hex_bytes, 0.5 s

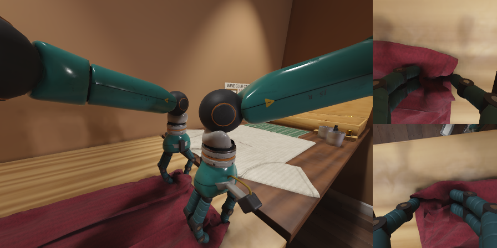R 57 264 204, 0 100 0, -88 0 -47, 45, tips 0 -31 146, 12 30 147, -12 31 146. L -29 264 362, 0 100 -1, 89 0 47, 44, tips 0 32 145, 12 -30 146, -12 -30 146. Base. Head 0 14. Camera 288, 0 24 97, 100 0 0

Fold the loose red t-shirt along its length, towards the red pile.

7FD7B87FE800800800A4E8008008008008008008008008008038497F8800800800A5A800800800800800800800800800800800800800800
